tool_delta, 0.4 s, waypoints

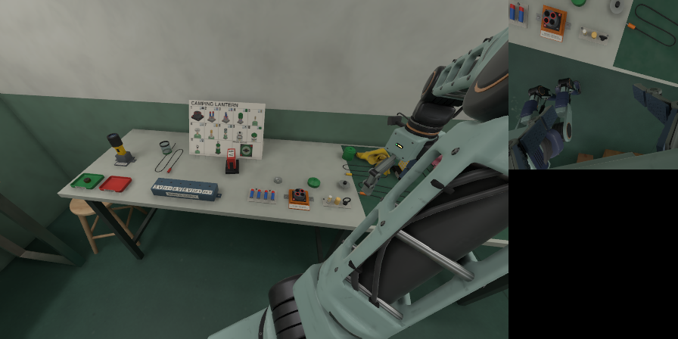R 381 412 395, 0 100 0, 92 0 38, 138. Base. Camera 691, 0 66 75, 100 0 0

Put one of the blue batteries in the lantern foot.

R500500500500500500500 B516497500
